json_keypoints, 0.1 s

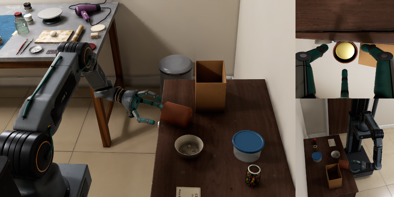R 534 -291 42, -35 -93 -14, 79 -37 49, 94, tips 0 -55 147, 47 27 147, -48 27 147. Camera -515 -436 921, 78 13 -61, 11 -99 -8
{"arm": {"points": [576.2, -179.9, 58.7, 489.4, -269.7, 13.7, 578.6, -312.2, 69.9], "thumb": [0.0, -55.2, 146.7], "index": [47.3, 27.1, 146.9], "middle": [-47.6, 27.4, 146.6]}}

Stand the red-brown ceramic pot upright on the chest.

{"arm": {"points": [575.7, -181.3, 58.5, 488.7, -271.1, 13.4, 578.4, -313.7, 70.0], "thumb": [0.0, -55.4, 146.7], "index": [47.8, 27.2, 146.9], "middle": [-47.9, 27.4, 147.0]}}
